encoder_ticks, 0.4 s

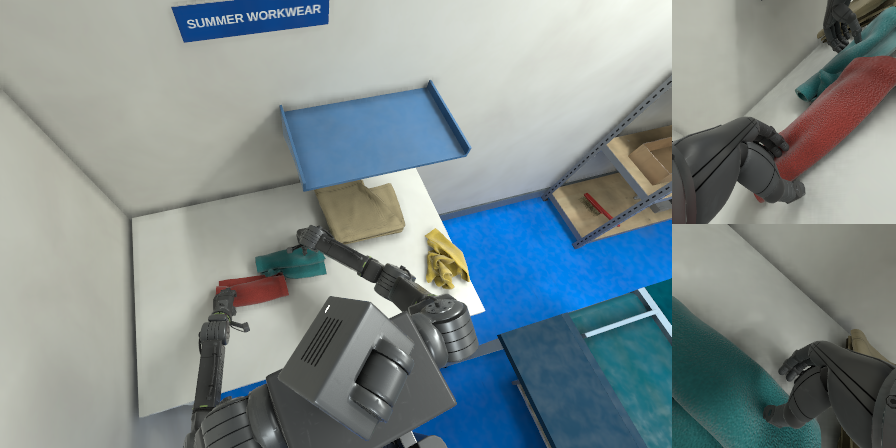R joints 31 11 -45 64 12 -60 48, 560 -88 25, -17 9 -98, 98 -13 -18, 42, tips 13 12 104, 18 67 106, 3 67 105, -11 67 102, -23 68 92. L joints -6 28 -19 96 23 -34 5, 457 205 25, 15 -10 -98, -95 27 -17, 42, tips 13 -12 105, 18 -67 106, 3 -67 105, -10 -68 102, -23 -69 92. Torso joints 872. Base. Camera 57 79 1214, 40 -24 -88, -41 -91 6
2400,2171,1541,2779,2183,1363,2591,42,13,12,104,18,67,106,3,67,105,-11,67,102,-23,68,92,1982,2362,1832,3139,2310,1659,2110,42,13,-12,105,18,-67,106,3,-67,105,-10,-68,102,-23,-69,92,872,0,0,2048

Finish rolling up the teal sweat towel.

2405,2164,1541,2758,2186,1371,2587,42,13,12,104,18,66,106,3,66,105,-11,67,102,-23,68,92,1978,2358,1830,3121,2309,1695,2103,42,13,-12,105,18,-67,106,3,-66,105,-11,-67,102,-23,-69,91,871,0,0,2048
